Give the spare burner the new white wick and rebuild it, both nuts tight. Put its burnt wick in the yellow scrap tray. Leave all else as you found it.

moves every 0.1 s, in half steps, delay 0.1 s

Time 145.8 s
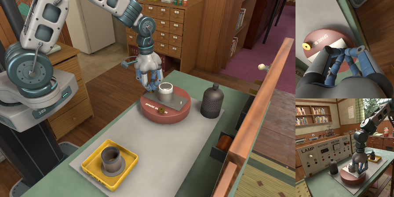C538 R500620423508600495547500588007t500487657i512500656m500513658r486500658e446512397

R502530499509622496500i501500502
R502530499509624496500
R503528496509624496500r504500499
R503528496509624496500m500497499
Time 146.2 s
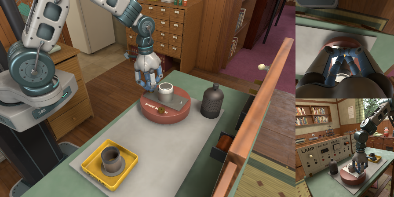C538 R499620423508600495598494520007t500488657i511500657m500515658r485500658e446511398

R503530496509624496500i502500502m500496499r504500499
R503530496509624496500t500498501m500495498
R503530496509624496500t500498502m500495498r504500499e512510505
R503530496509624496500t500497502m500495498
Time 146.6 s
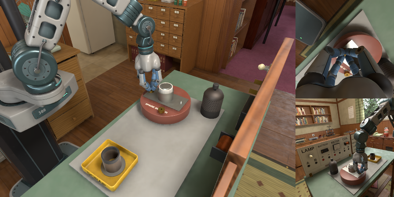C538 R499620423508600496577491437007t500489657i513500658m500515659r487500657e446510399

R503530496509624496500
R503530496507624496500i499500500m500493497
R503530496507624496500
R503530496509624496500t500497502i498500499m500494497r501500500
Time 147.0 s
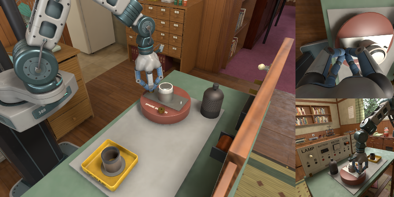C538 R499620423508600496500496400007t500488657i515500659m500514658r489500657e446509399

R504530498506610495500
R503530496504566498500i496500498
R503530496500526500500t500498501r500500501
Rt500498501i496500498r499500501
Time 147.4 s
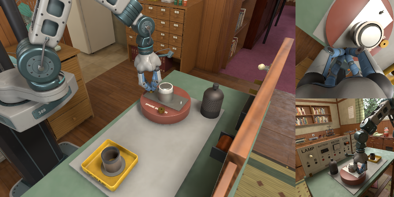C538 R499620423508600496436502423006t500487658i515500659m500513657r489500657e446508400

hold
R503524496i495500498r498500501
R503508496i495500497
R503484496498502501500
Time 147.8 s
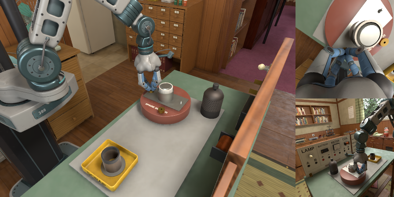C538 R499620423508600496434502424007t500487658i515500659m500513657r489500656e446508401

R504448494498496501500i494500497r498500501
R504420489498480501500t500501499i498500499m500500501
R506428477497448504500i500500501m500501501
R512454465496418506500t500493499i509500501m500509501r493500500
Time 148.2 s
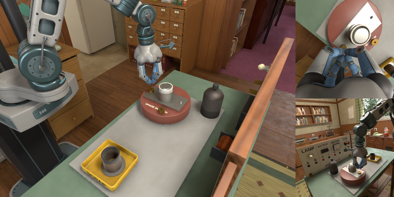C538 R500608421508600495444500417007t500486658i512500657m500512657r487500658e442505398

R514482457496400509500t500484500i517500501m500517500r484500500
R514498453495392507500i516500500
R517506453495390507500
R517506453496388506500
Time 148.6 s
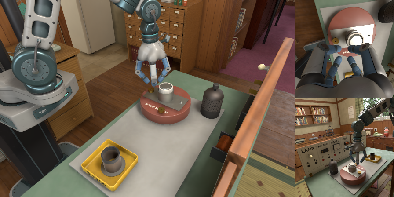C538 R503604412505600497515496401036t500472658i527500658m500527658r473500658e441505391

R517506453498388505500m500502500e511514468
R516504452498388505500e510514466
R514506453498388505500
R515506454500388504500
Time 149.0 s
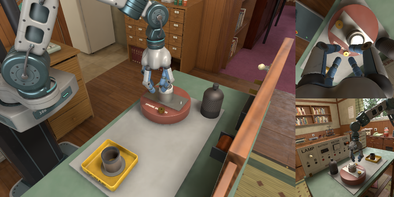C538 R507605402502600498583497444040t500470658i530500658m500529658r471500658e443507385

R516506456499390503500
R514514457499400503500
R511536468499422503500
R507554479501448502500
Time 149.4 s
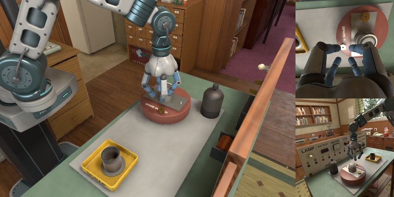C538 R510608393501600500598500517040t500470658i530500658m500529658r471500658e446510379

R502552490500474500500
R500538496
R500520500
hold
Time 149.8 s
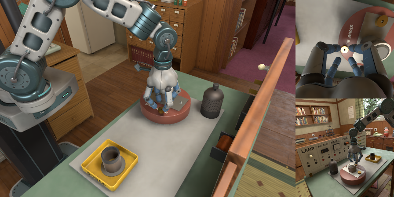C538 R510618391500600500594500534040t500470658i530500658m500529658r471500658e450514379

R498500501500500500500
hold
hold
hold
R498514501
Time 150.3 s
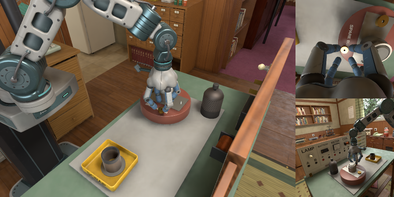C538 R510618391500600500594500534040t500470658i530500658m500529658r471500658e450514379

R496528502t500501500i499500500m500499500r501500500
R498534501t500505499i494500498m500494498r506500498
R497530499t500503500i496500500m500497500r503500500
R499518498t500504499i494500498m500493498r506500498
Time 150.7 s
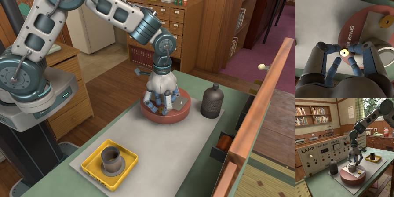C538 R510623391500600500594500534037t500472658i528500657m500528657r472500657e452516379

Rt500501500i501500500m500501500r499500500
Rt500499500i501500500m500501500r499500500
Rt500504500i498500501m500497501r503500501
Rm500497501r503500501
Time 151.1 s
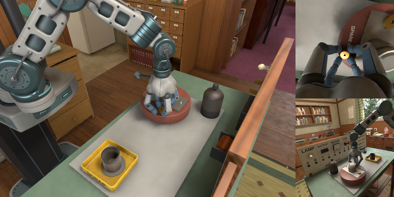C538 R510625391500600500594500534032t500474657i526500657m500525657r474500657e453516379

Rt500505500i496500500m500496500r504500500
Rt500505500i496500500m500495500r505500500
Rt500499500i495500500m500499500r505500500
Rt500502499i497500499m500496498r503500499
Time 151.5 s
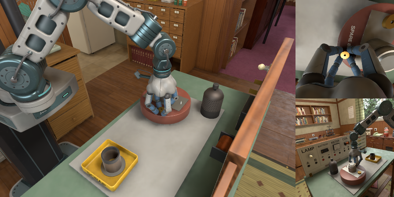C538 R510625391500600500594500534024t500479658i522500658m500522658r478500658e453516379

Rt500507496i491500495m500489494r509500495
Rt500511495i485500492m500484492r515500492
Rt500511495i484500492m500483492r516500492
hold
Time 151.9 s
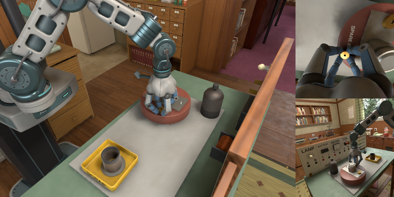C538 R510625391500600500594500534022t500480657i521500657m500521657r480500657e453516379

hold
R500484500r515500492
R501470502500496500500
R510458506500482500500
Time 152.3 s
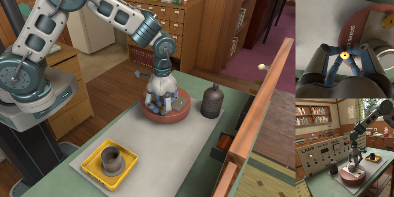C538 R510623391500600500594500535021t500480657i521500657m500521657r480500657e453516379

R519456511500462500500
R532462515500438500500
R541470520500420500500
R548474525498408501500
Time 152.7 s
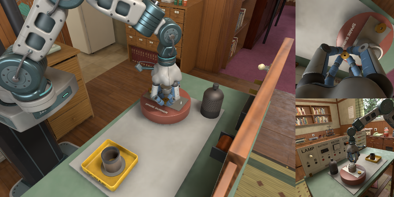C538 R515614393500600500576500565021t500480657i521500657m500521657r480500657e452515380

R550472529498402501500
R548472525500404500500
R545476522500410500500
R538494517500428500500e526530512
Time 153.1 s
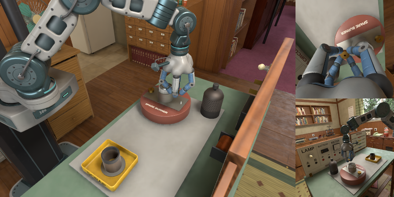C538 R525608399499600500516500599021t500480657i521500657m500521657r480500657e458519384

R528514515499446498500
R515528508499470498500
R506528504499488498500
R500518500
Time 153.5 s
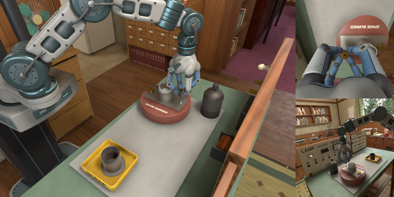C538 R531612401500600500482500598021t500480657i521500657m500521657r480500657e463525386

hold
hold
hold
hold
hold
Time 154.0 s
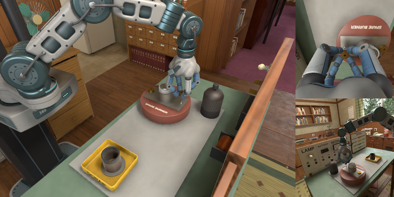C538 R530613401500600499482501598021t500480657i521500657m500521657r480500657e463525386

hold
R500512500
R500522500
R502528499
R501528497
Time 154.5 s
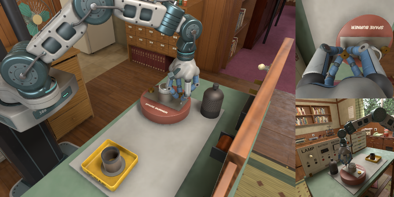C538 R531616401500600499482501598021t500480657i521500657m500521657r480500657e464526387

R499526498
R500520500
R500516500
R500514500
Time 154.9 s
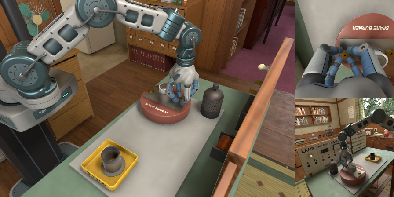C538 R531622401500600499482501598021t500480657i521500657m500521657r480500657e465528387

R500508500
R500502500
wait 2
Rt500505498i492500497m500492497r508500497
R500500500t500499500i501500500m500499500r501500500
Rt500498500i502500500m500502500r498500500
R500500500t500496500i504500500m500504500r496500500
R500490500t500492500i508500500m500508500r491500500
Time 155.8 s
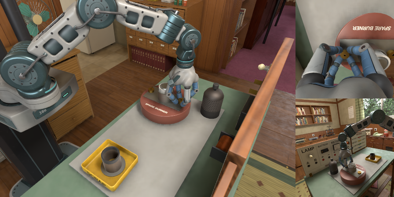C538 R531623401500600500482500598025t500478657i523500657m500522658r479500657e466529387

R500480500t500492500m500508500r491500500
R500474500m500505500r494500500
R500478500501500502500t500506500i494500500m500493500r507500500
R502486499504500504500t500511500i489500500m500488500r511500500
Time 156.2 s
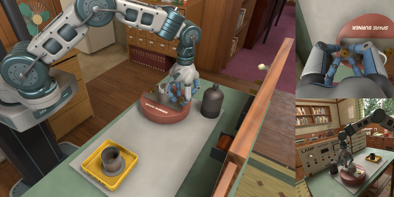C538 R531619401500600500482501598041t500470657i530500657m500530657r470500657e465528387

R502494499506500508500t500511500i488500500m500488500r512500500
R502500499507500510500t500511500i488500500m500489500r511500500
R502500499507500510500t500502499i496500498m500495498r505500498
Rt500503500i496500500m500496500r504500500
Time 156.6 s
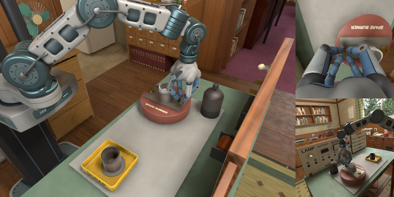C538 R531617401495600503482496598015t500483657i517500657m500517658r483500658e467529385

Rt500503499i496500498m500495498r504500498
Rt500507497i490500495m500490495r510500495
R499500498500496500500t500501500i499500500m500499500r501500500
R499500498502476499500t500502499i495500498m500494497r505500498
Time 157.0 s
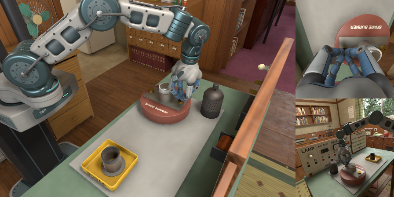C538 R531617401493600505482494598005t500487656i512500656m500511656r488500656e468530385

R500500500504452498500t500498501i502500501m500501501r498500501
R500500500505440497500t500502499i496500498m500495498r504500498
R500502500504442496500t500499501i501500501m500500501r499500501
R500512500503464496500t500503499i494500498m500494497r506500498
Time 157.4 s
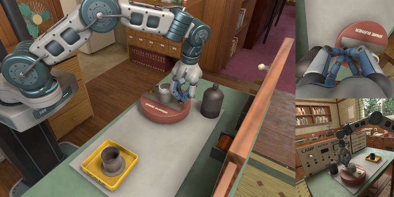C538 R531618401492600505454492589006t500487656i512500656m500512656r488500656e468531384

R500524500500494500500t500507496i488500494m500488493r512500494
R501520502497546504500t500498501i502500501m500501501r498500501
R498516501494594505500t500501500i497500498m500495498r503500498
R499516498493616508500t500505498i491500495m500489494r509500495
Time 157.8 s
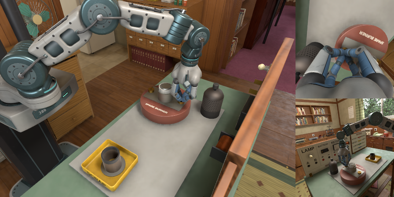C538 R531619401493600505452492587003t500489655i511500656m500511656r490500655e469532384

R497516499491622509500t500507496i486500492m500484491r513500493e506500508
R497516499491622509500
R497514499493622508500
R497514499494622510500
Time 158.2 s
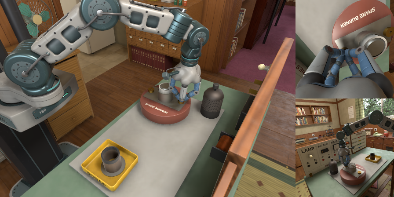C538 R531619401494600505535497594002t500489655i510500655m500510656r490500655e469530386

R497514499492622511500
R497514499491622509500
R496514500491622509500
R495516498493622508500
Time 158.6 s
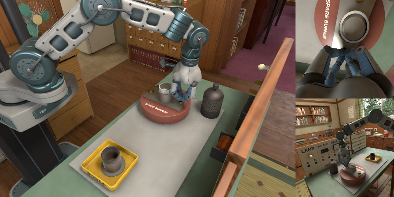C538 R531619401494600505595504532001t500489655i510500655m500510655r490500655e470527388

R496516497494622510500
R495516498492620511500t500504498i491500495m500490495r509500495
R493516499492620511500t500498501i501500500m500499500r499500500
R494516501493622508500
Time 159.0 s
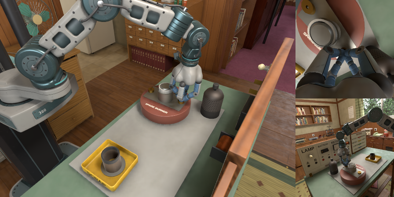C538 R532619401494600505585508447001t500489655i510500655m500510655r490500655e470525390

R494516501493622508500m500499500
R495514503494620510500i498500499
R495514503494620510500t500504498i492500496m500494497r507500497
R495514503493622508500t500508496i486500493m500488494r513500493
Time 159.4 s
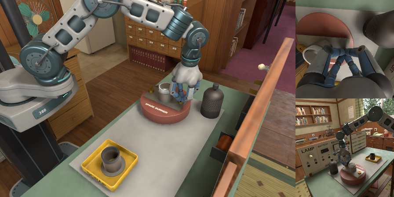C538 R532619401494600505512506401004t500487656i513500656m500510655r488500656e470524393

R496514504493622508500t500508496i486500492m500487493r514500492
R496514504493620508500r513500493
R497514504493612508500
R497514504496572506500i487500493m500487494r513500493
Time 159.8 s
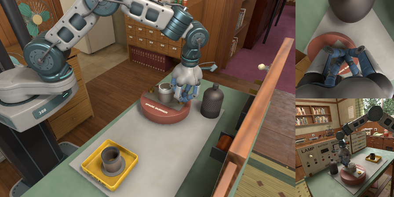C538 R531620401494600505431499427000t500490654i511500655m500509654r489500655e470524396

R497514504499528503500
R497514504499506503500
hold
hold
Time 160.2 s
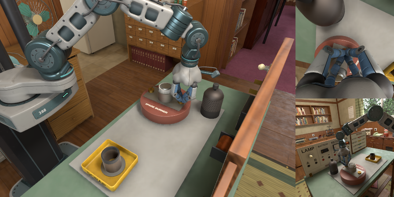C538 R531620401494600505412497453000t500490654i511500656m500509655r489500655e470524397

R497502504
R497492504503494501500
R497490504504452498500
R497492504506408495500m500488493r513500493e498498483
